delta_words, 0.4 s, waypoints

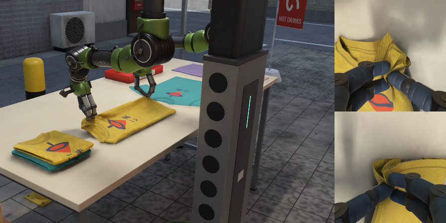R -70 540 1653, 24 95 -21, 91 -29 -30, 0, tips 0 -6 142, 12 6 144, -12 6 145. L -274 540 1357, 29 95 -13, -57 27 78, 0, tips 0 6 142, 12 -8 144, -12 -7 144. Base. Camera 603, 1 35 94, 100 -4 0

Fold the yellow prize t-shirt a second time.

R left 18 down 26 away 13 tipright 1t500513493i500489495m500488495 L left 19 down 26 away 13 tipnear 1 tipright 1t500486492i500511495m500510495
